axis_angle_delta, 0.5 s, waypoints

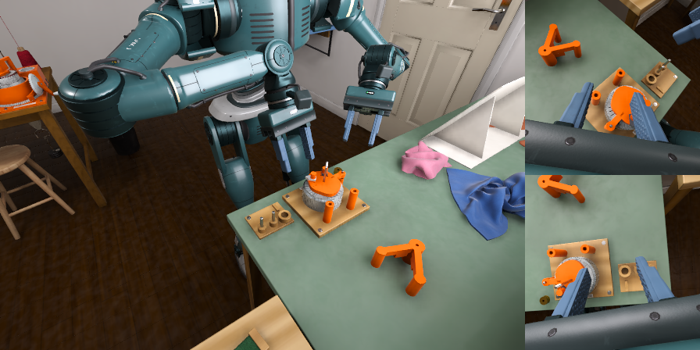R 369 -131 221, 39 4 -92, 8 -100 -1, 59. L 377 51 212, 41 -60 -69, -83 -55 -1, 49. Base. Camera 716 -427 570, -65 39 -65, 53 85 -3

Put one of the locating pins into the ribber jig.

right position: 4.1 -8.5 5.5; rotation: 0.21 -0.56 0.80 37.6; gripper: 8.0
left position: -2.5 -11.4 -5.0; rotation: 0.18 0.08 -0.98 9.5; gripper: 3.5
base: 0.0 0.0 0.0
